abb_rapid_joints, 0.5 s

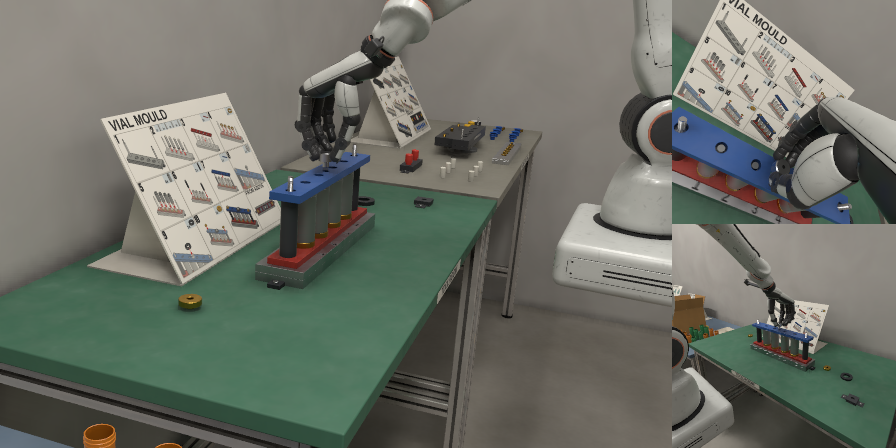R joints -16 6 116 -33 28 31, 623 144 199, 0 0 -100, 100 -2 0, 18, tips 22 47 176, 30 86 178, 6 87 178, -17 81 173, -39 85 155. Torso joints 507. Base. Camera 64 1378 480, 38 -88 -30, -91 -41 5
MoveAbsJ [-16.3,6.1,116.0,-33.4,28.0,31.1], vmax, fine, tool0;
g_MoveTo 17.8;
Set_thumb [21.7,47.2,175.7];
Set_index [30.0,85.7,177.8];
Set_middle [5.7,86.8,177.7];
Set_ring [-17.4,81.4,172.8];
Set_little [-39.4,84.5,154.8];
Set_torso [507.1];
Set_base [0.0,0.0,0.0];

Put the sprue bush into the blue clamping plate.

MoveAbsJ [-15.9,6.1,116.1,-32.9,27.7,30.4], vmax, fine, tool0;
g_MoveTo 3.2;
Set_thumb [23.5,65.4,169.5];
Set_index [29.1,73.3,173.8];
Set_middle [6.2,79.2,174.8];
Set_ring [-17.4,82.2,172.8];
Set_little [-39.3,85.3,154.9];
Set_base [0.0,-0.2,0.0];
